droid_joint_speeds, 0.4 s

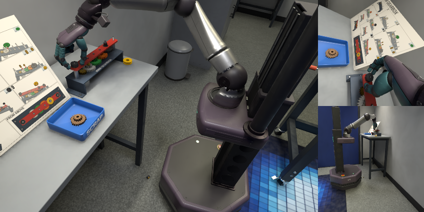R joints 32 56 91 76 -58 61 0, 632 190 938, 0 0 -100, 69 73 0, 33, tips 16 23 124, 24 71 125, 6 71 125, -10 40 66, -22 39 59. Torso joints 491. Base. Camera 229 742 1357, 11 -72 -68, -96 -25 10

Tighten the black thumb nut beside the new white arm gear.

[0.00, 0.00, 0.00, 0.00, 0.00, 0.00, 0.00, 0.75, -0.002, 0.010, 0.000, 0.000, -0.013, 0.000, 0.000, -0.014, 0.000, 0.000, 0.000, 0.000, 0.000, 0.000, 0.000, 0.000, 0.000, 0.000, 0.000]
